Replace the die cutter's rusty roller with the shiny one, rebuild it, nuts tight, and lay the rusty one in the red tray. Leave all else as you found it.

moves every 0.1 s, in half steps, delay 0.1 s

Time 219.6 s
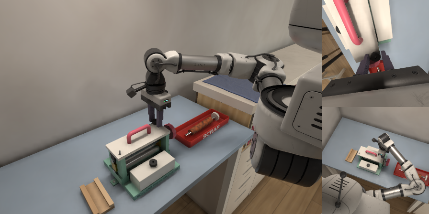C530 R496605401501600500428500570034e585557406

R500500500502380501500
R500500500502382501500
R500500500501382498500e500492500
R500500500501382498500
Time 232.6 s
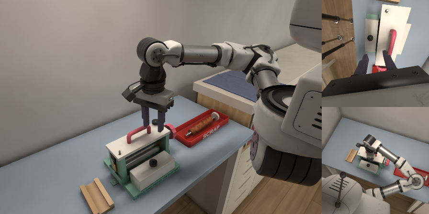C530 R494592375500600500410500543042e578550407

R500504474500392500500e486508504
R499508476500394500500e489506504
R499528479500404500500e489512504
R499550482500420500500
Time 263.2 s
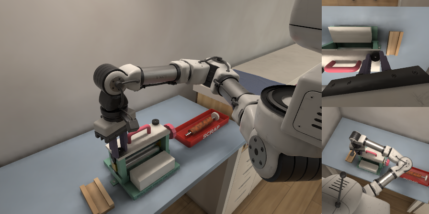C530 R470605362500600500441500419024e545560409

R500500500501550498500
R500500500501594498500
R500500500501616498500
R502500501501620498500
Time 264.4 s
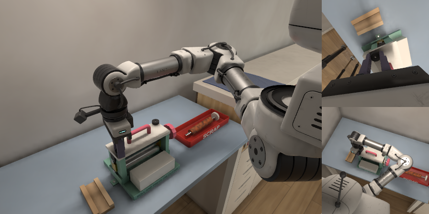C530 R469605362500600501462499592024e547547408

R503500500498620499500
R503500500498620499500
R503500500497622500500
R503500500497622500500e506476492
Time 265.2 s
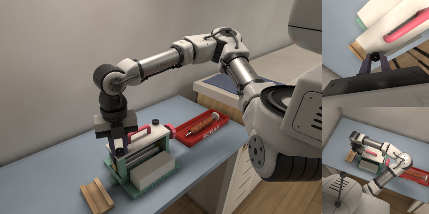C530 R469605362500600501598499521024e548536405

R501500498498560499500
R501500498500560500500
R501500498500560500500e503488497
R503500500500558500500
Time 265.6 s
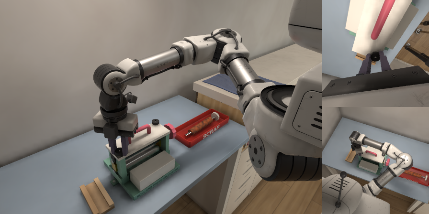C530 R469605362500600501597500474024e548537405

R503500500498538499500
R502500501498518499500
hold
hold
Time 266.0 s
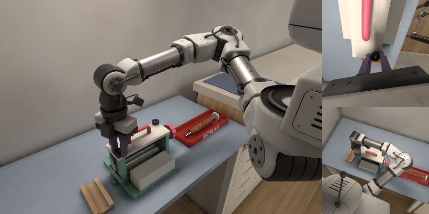C530 R469605362500600500587500451025e548535405

R503500500500504500517
hold
hold
hold
hold
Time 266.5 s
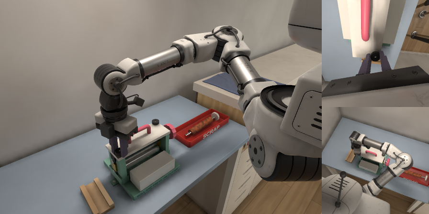C530 R470605362500600500587500450029e548535405

hold
hold
hold
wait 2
R499478502
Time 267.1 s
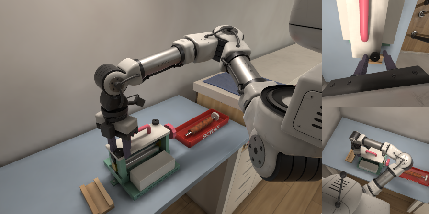C530 R470605362500600500586500449042e548535405

R500452500500498500540
R504432498500490500540
R509424495500478500540e507502501
R519430489500454500540e507528511
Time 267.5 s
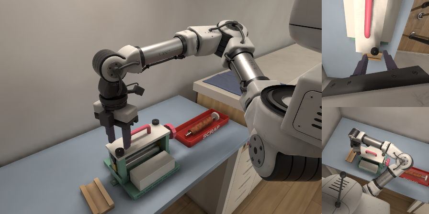C530 R470594362500600500589500454052e550532404

R530442485500432500540e511530512
R537446483500416500537e517508504
R539446483500412500500e519502502
R537450483500420500500
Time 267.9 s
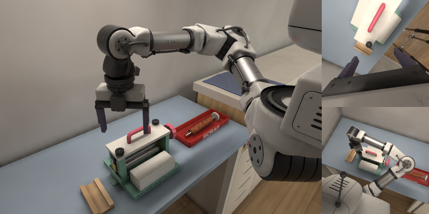C530 R477581358500600500600500503109e553536405

R530460485500432500500
R522472489500452500500
R513482493500470500500
R507492498500486500500
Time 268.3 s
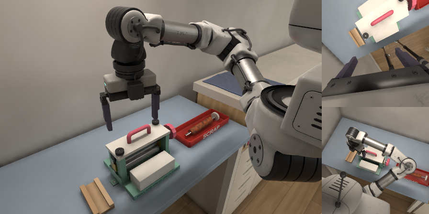C530 R483573356500600500589500546110e555537406

R501498498
hold
hold
hold
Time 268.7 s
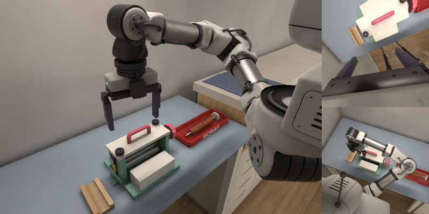C530 R483572355500600500587500549110e555538406

hold
hold
hold
hold
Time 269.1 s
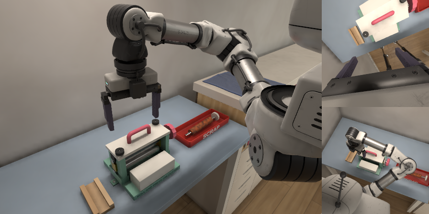C530 R483572355500600500587500549110e555538406

done
